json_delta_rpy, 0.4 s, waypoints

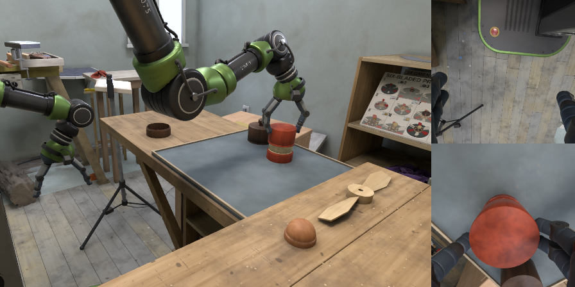R 639 -167 909, -1 1 -100, -84 53 1, 70, tips 0 -43 145, 12 44 147, -12 44 147. L 101 221 699, 0 0 -100, -100 0 0, 126, tips 0 75 145, 12 -74 147, -12 -74 147. Base. Camera -68 -714 1196, 59 72 -37, 78 -62 4

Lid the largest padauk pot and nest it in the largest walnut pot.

{"right": {"position": {"x": -0.7, "y": 0.1, "z": -37.5}, "grip": 0.44, "thumb": {"thumb_x": 0.0, "thumb_y": 34.8, "thumb_z": -8.9}, "index": {"index_x": 0.0, "index_y": -30.9, "index_z": -6.0}, "middle": {"middle_x": 0.0, "middle_y": -30.0, "middle_z": -5.9}}, "left": {"position": {"x": -0.4, "y": 0.1, "z": 0.1}, "index": {"index_x": 0.0, "index_y": -0.1, "index_z": 0.0}, "middle": {"middle_x": 0.0, "middle_y": -0.1, "middle_z": 0.0}}, "base": {"forward": -0.1, "left": 0.0, "turn_left": 0.0}}
